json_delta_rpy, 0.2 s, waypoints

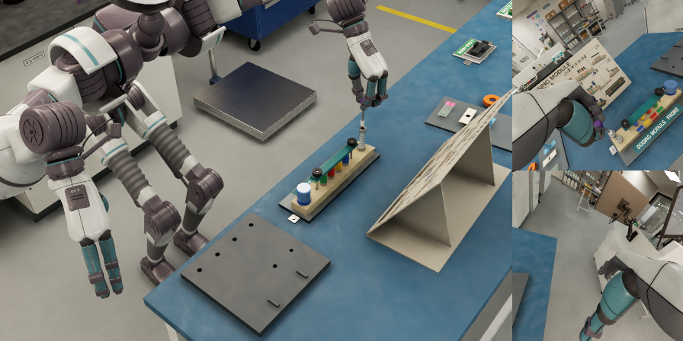R 703 -563 296, 0 1 -100, 86 -50 -1, 119, tips 21 -14 152, 30 130 154, 6 130 155. L 730 215 200, -1 -1 -100, -98 22 1, 7, tips 21 -41 153, 34 -70 154, 9 -69 154. Base. Camera 1399 -837 1116, -53 51 -68, 74 67 -7

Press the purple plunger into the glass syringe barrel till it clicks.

{"right": {"position": {"x": -0.8, "y": 0.2, "z": 0.1}, "rotation": {"roll": 0.1, "pitch": 0.0, "yaw": 0.5}, "thumb": {"thumb_x": -0.1, "thumb_y": 0.0, "thumb_z": 0.0}}, "left": {"position": {"x": 0.0, "y": 0.0, "z": -2.0}, "rotation": {"roll": -0.2, "pitch": 0.1, "yaw": 0.5}, "grip": 0.00, "thumb": {"thumb_x": 1.0, "thumb_y": -8.2, "thumb_z": -1.9}, "index": {"index_x": -1.3, "index_y": 5.4, "index_z": -1.8}, "middle": {"middle_x": -0.1, "middle_y": 2.2, "middle_z": -1.0}}, "base": {"forward": 0.0, "left": -0.1, "turn_left": 0.0}}
